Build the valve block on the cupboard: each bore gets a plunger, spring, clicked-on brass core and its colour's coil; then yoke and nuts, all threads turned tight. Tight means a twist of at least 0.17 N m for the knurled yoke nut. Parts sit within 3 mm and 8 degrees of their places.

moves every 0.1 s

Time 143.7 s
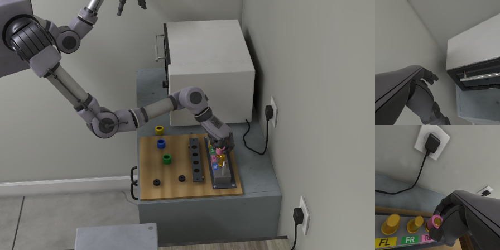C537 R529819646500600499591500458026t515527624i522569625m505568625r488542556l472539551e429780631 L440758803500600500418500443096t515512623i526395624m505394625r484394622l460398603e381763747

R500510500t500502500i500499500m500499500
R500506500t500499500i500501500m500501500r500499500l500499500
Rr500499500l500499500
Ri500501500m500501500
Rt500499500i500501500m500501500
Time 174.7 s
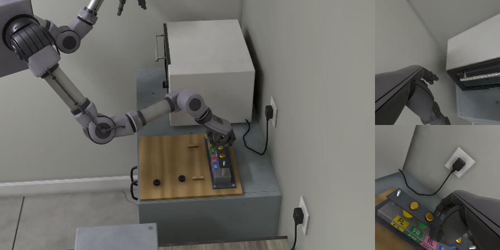C537 R528818652501600499600499509029t515526624i523570625m505570625r488543556l472540550e427780623 L440758803500600500418500443096t515512623i526395624m505394625r484394622l460398603e381763747

R500500500t502514496i499493498m500493497
R500502500t501505499i500498499m500497499
Rt500499500i500501500m500501500
hold
Ri500501500m500501500
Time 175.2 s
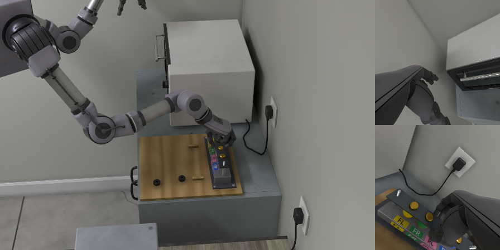C537 R528819652501600499600499509033t515523624i523571625m505571625r488543556l472540550e427780623 L440758803500600500418500443096t515512623i526395624m505394625r484394622l460398603e381763747

Rt500499500i500501500m500501500
Rt500498500i500503500m500503500
Rt500496500i500504500m500504500
Ri500503500m500503500
R500499500i500501500m500501500r500498504l500499504
R500492500t500496500i500502500m500502500r500497506l501498505
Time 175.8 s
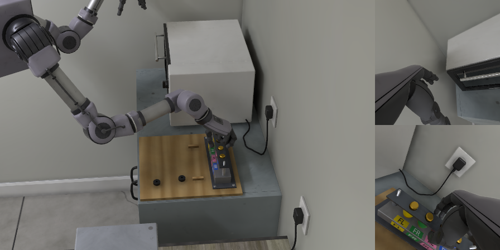C537 R528819652501600499600499509040t515520624i523575625m505575625r488542556l472540551e427780623 L440758803500600500418500443096t515512623i526395624m505394625r484394622l460398603e381763747

R498485498t500502500i500499500m500498500r500498510l501498509
R491481492500502500500t501501500i500501500m500499500r500499507l500499506
R482482485500503500500t501507499i500497500m500497499r500500503l500500503
R471493478500504500500t500501500i500500501m500499500r500500501l500500501
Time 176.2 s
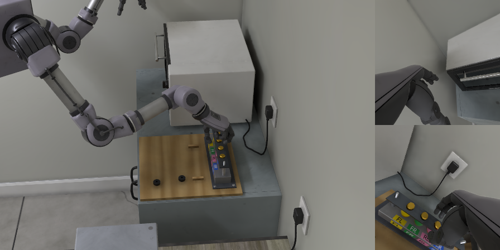C537 R526813650501600499600499507039t515520624i523575625m505574625r489540566l473538559e425780617 L440758803500600500418500443096t515512623i526395624m505394625r484394622l460398603e381763747

R465504473500505501500t500499500
R461515471501506501500t500504500i500498500m500497500r500500499l500500499
R462518471501506501500t500500501m500499500r500500501l500500501
R462521471500506501500t500504500i500496499m500498500r500501500l500500499
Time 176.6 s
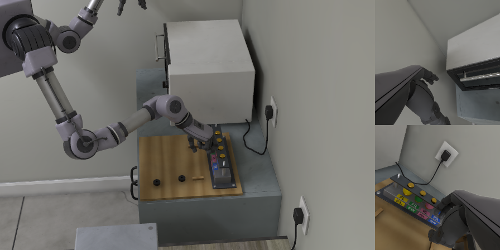C537 R510816638501600500600499499033t515524624i523573625m505571625r489540565l473538559e414779598 L440758803500600500418500443096t515512623i526395624m505394625r484394622l460398603e381763747

R465522473500506500500t500498500i500499500m500501500r500500501l500500501
R470522477501505500500t500498500
R474521480501504501500
R482519486
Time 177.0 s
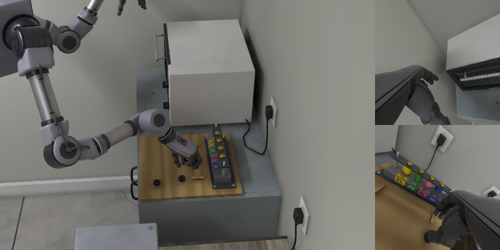C537 R497825628500600500600500492035t515522624i523572625m505572625r489540566l473538560e403774585 L440758803500600500418500443096t515512623i526395624m505394625r484394622l460398603e381763747

R490516492500501500500
R495510497
hold
hold
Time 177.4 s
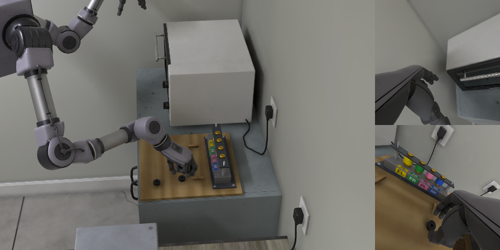C537 R494829626500600500600500491035t515522624i523572625m505572625r489540566l473538560e400774584 L440758803500600500418500443096t515512623i526395624m505394625r484394622l460398603e381763747

R501500500
hold
R501504500
R500508500500500501500
R500512500
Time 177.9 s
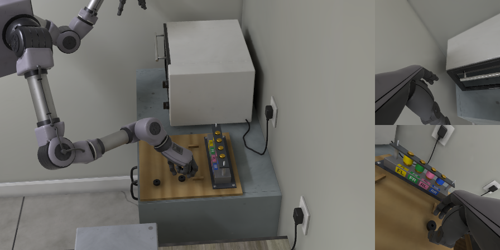C537 R494830626500600500600500491035t515522624i523572625m505572625r489540566l473538560e400775585 L440758803500600500418500443096t515512623i526395624m505394625r484394622l460398603e381763747

R500513500t500502500i500498500m500499500
R500510500t500505500i500495500m500495500
R500507500t500509500i499492500m500492500
Rt500510500i500495500m500490500
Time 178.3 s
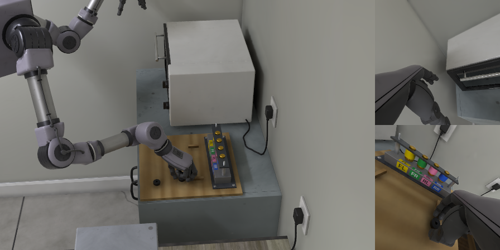C537 R494835626499600500600501491026t515526624i522567625m505568625r489540566l473538560e399777588 L440758803500600500418500443096t515512623i526395624m505394625r484394622l460398603e381763747

R500502500t500504500i499495500m500495500
Rt500499500m500499500
Rt500504498m500499499r500500499l500500499
Rt501509497i500497498m500497498r500500497l500500497
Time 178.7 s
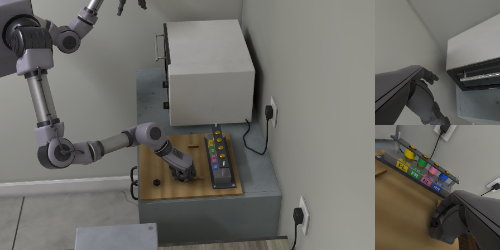C537 R494836626499600500600501491020t515528624i522564626m505564625r489540566l473538560e398778588 L440758803500600500418500443096t515512623i526395624m505394625r484394622l460398603e381763747

Rt501511497
R500498500t501507499i500497499m500497499r500500497
R501491500r500500497l500500498
R503482500m500496499l500500498
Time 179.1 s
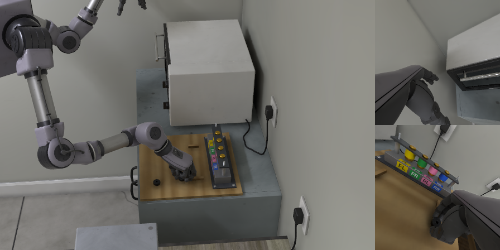C537 R494834626499600500600501491018t515531624i522564625m505564625r489540562l473538557e399777587 L440758803500600500418500443096t515512623i526395624m505394625r484394622l460398603e381763747

R511473499500498500500i500496499r500500497l500500498
R520468499500496500500r500500497l500500498
R533465498500494500500
R542466498500494500500m500497499r500501498l500501498
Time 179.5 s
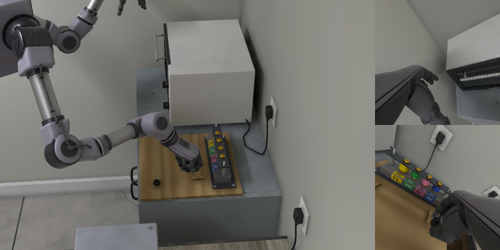C537 R502822626499600500600501496018t515530624i522564625m505564625r489540559l473538554e408770582 L440758803500600500418500443096t515512623i526395624m505394625r484394622l460398603e381763747

R547470498500493500500
R547474498500493499500
R545478498500494499500t501508498m500496499r500501499l500501498
R541484498500495500500t501509497i500496499
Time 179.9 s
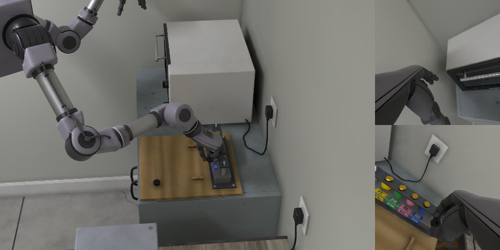C537 R519812625500600500600500504018t515530624i522564625m505564625r488541558l473539553e422766587 L440758803500600500418500443096t515512623i526395624m505394625r484394622l460398603e381763747

R531494499500497500500t501510497i500495499m500495498r500501499
R520502500r500501499l500501499
R510504500
hold
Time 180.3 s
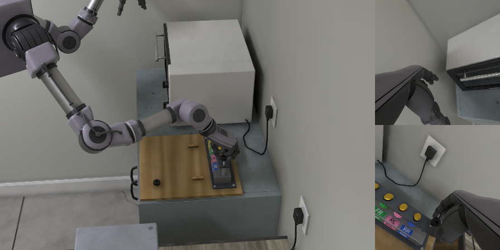C537 R531810624499600500600501508018t515531624i522564625m505564625r488543556l472540551e429768596 L440758803500600500418500443096t515512623i526395624m505394625r484394622l460398603e381763747

hold
hold
R499501500500499499500
R499501500499499499500
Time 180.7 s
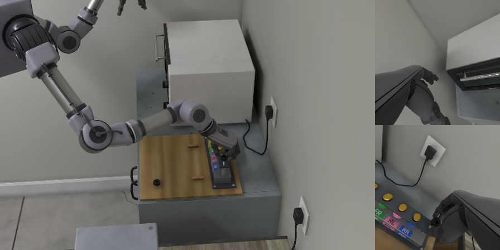C537 R531810624500600500600500508018t515531624i522564625m505564625r488543556l472540551e429768596 L440758803500600500418500443096t515512623i526395624m505394625r484394622l460398603e381763747

R499502500499500498500
R500503500
R500505500
R500505499
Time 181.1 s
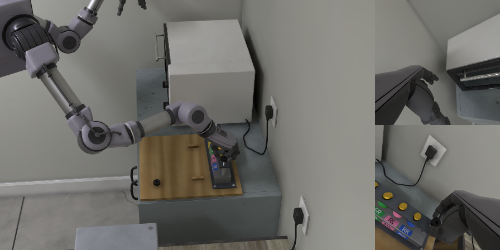C537 R531811624502600499600498508018t515531624i522564625m505564625r488543556l472540551e428768596 L440758803500600500418500443096t515512623i526395624m505394625r484394622l460398603e381763747

R500505500
R500505500
R500505500
R500505500
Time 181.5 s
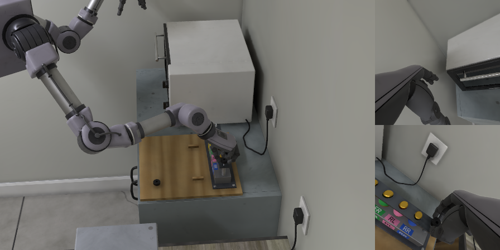C537 R531814624502600499600498508018t515531624i522564625m505564625r488543556l472540551e427769597 L440758803500600500418500443096t515512623i526395624m505394625r484394622l460398603e381763747

R500505500
hold
R500501500
hold
hold
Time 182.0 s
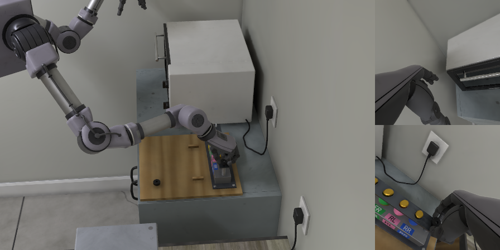C537 R531815624502600499600498508018t515531624i522564625m505564625r488543556l472540551e427770597 L440758803500600500418500443096t515512623i526395624m505394625r484394622l460398603e381763747

R504501500500500501500t500505499i500497499m500498499
R507501500500500502500t500499500i500499500m500499500
R507500500i500501500m500501500
Ri500503501m500503501
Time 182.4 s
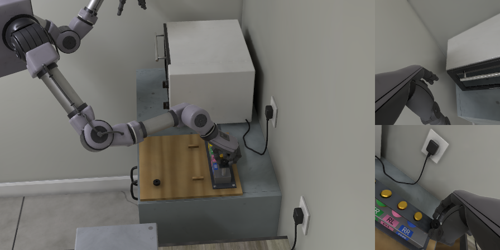C537 R532815624500600499600500508024t515525625i522563625m505563625r488543556l472540551e429770599 L440758803500600500418500443096t515512623i526395624m505394625r484394622l460398603e381763747

R507500500t500504499i500503500
R511500501t500504499i500503500m500502500
R512500505t500502499i501506500m500505500
R509500509t500502499i501509500m500509500r500498504l500499504
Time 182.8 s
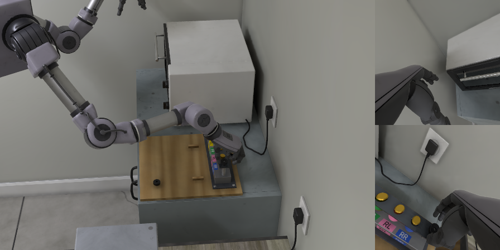C537 R535815625499600499600501508036t514515625i522567625m505567625r488543556l472540551e431770603 L440758803500600500418500443096t515512623i526395624m505394625r484394622l460398603e381763747

R510500510t501504498i501508500m500509500r500499505l501497505
R512500508t502507499r500499505l501498506
R514500503t502510499r500499506l500499505
R513499497t500512499i500501500l500500504
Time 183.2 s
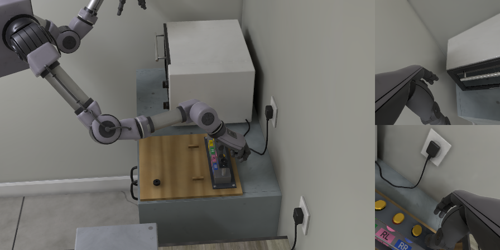C537 R538815628499600500600501508048t517512624i523575625m505575625r489541562l473538557e434770609 L440758803500600500418500443096t515512623i526395624m505394625r484394622l460398603e381763747

R511499492t498512499r500499504
R508499488t496509499
R503499486t495504499
R498500486t494499500
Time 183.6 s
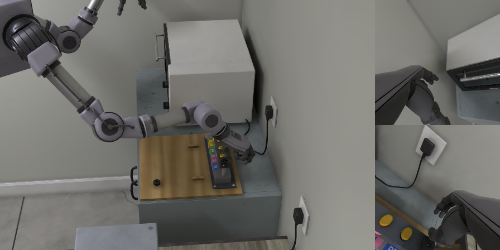C537 R542815625500600500600500508034t517526623i523575625m505575625r489540566l473538559e437768609 L440758803500600500418500443096t515512623i526395624m505394625r484394622l460398603e381763747

R493501489t495496501
R490502493t496493501
R488502498t498491502
R487502502t500488502
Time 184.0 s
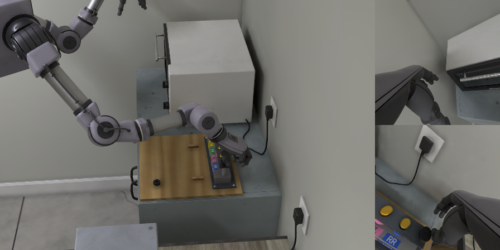C537 R538815621500600499600500508034t511526623i523575625m505575625r489540566l473538559e434768604 L441758803500600500418500443096t515512623i526395624m505394625r484394622l460398603e381763747

R488502507t502487502
R491502512t504488501
R497501515t507492501
R502500515501500500500t507497501
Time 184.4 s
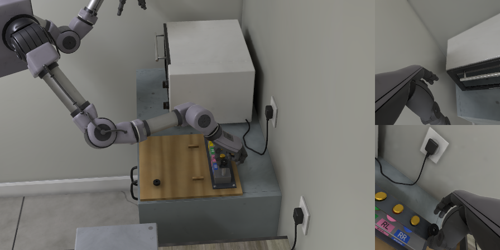C537 R535815625500600499600500508049t513511625i523575625m505575625r489540566l473538559e432770603 L440758803500600500418500443096t515512623i526395624m505394625r484394622l460398603e381763747

R507499511t506501500
R510500507t504504500
R512500503t502506500
R512500498t500508500
